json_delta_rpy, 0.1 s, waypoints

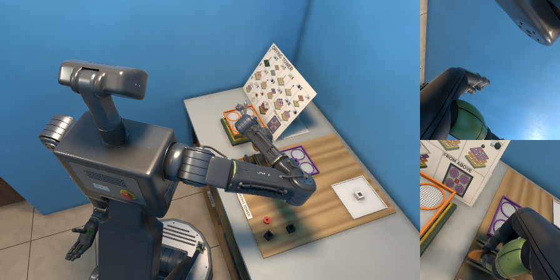R 422 -355 910, 9 14 -99, 57 -82 -7, 0, tips 14 37 124, 17 50 125, 6 45 62, -10 42 56, -22 42 51. L -145 284 701, -64 16 75, 77 15 62, 96, tips 15 12 123, 21 -106 124, 4 -106 125, -13 -107 122, -28 -104 102. Base. Camera -364 -386 1854, 61 19 -77, 29 -96 -1

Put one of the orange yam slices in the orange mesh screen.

{"right": {"position": {"x": 17.9, "y": 14.1, "z": 2.4}, "rotation": {"roll": 3.7, "pitch": 3.3, "yaw": 1.0}, "thumb": {"thumb_x": 1.9, "thumb_y": 10.8, "thumb_z": -3.2}, "index": {"index_x": 1.8, "index_y": -10.9, "index_z": -4.4}, "middle": {"middle_x": 0.0, "middle_y": 0.1, "middle_z": -0.2}, "ring": {"ring_x": -0.2, "ring_y": -0.1, "ring_z": 0.2}, "little": {"little_x": 0.7, "little_y": -0.7, "little_z": 0.1}}, "left": {"position": {"x": 0.3, "y": -0.2, "z": 0.1}, "rotation": {"roll": -0.7, "pitch": -0.3, "yaw": -0.1}}}
